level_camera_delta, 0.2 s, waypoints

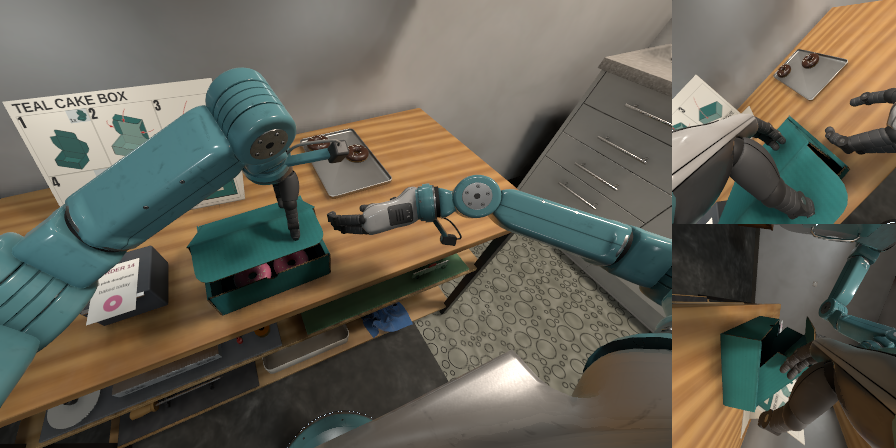R 29 403 354, -58 54 61, -79 -19 -58, 62, tips 15 8 124, 21 85 125, 4 85 125. L -80 352 308, 9 97 -21, 27 -23 -93, 84, tips 15 3 124, 21 -97 125, 4 -96 125. Base. Camera 535, 0 77 63, 100 0 0

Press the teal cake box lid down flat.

R490496525474511497501t500500500i500500500m500500500 L500500500500500500499t500500500i500501501m500500500
